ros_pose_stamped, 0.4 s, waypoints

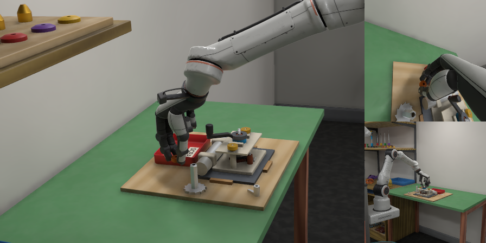R 699 138 78, -2 -1 -100, 90 -43 -2, 18, tips 21 47 177, 34 86 178, 9 86 178, -15 61 80, -31 59 72. Base. Camera -66 1254 659, 52 -78 -34, -84 -53 -6
pose: {position: {x: 0.6988, y: 0.1380, z: 0.0776}, orientation: {x: -0.846, y: -0.533, z: 0.010, w: 0.003}}
gripper: {position: 0.0176}
thumb: {thumb_x: 0.0210, thumb_y: 0.0467, thumb_z: 0.1771}
index: {index_x: 0.0339, index_y: 0.0857, index_z: 0.1783}
middle: {middle_x: 0.0086, middle_y: 0.0855, middle_z: 0.1781}
ring: {ring_x: -0.0147, ring_y: 0.0608, ring_z: 0.0797}
little: {little_x: -0.0312, little_y: 0.0594, little_z: 0.0723}
base: {forward: 0.0000, left: 0.0000, turn_left: 0.000}

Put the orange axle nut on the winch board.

pose: {position: {x: 0.6999, y: 0.1393, z: 0.0347}, orientation: {x: -0.843, y: -0.537, z: 0.001, w: 0.001}}
gripper: {position: 0.0029}
thumb: {thumb_x: 0.0215, thumb_y: 0.0572, thumb_z: 0.1746}
index: {index_x: 0.0329, index_y: 0.0806, index_z: 0.1771}
middle: {middle_x: 0.0082, middle_y: 0.0801, middle_z: 0.1761}
ring: {ring_x: -0.0143, ring_y: 0.0606, ring_z: 0.0790}
little: {little_x: -0.0302, little_y: 0.0588, little_z: 0.0727}
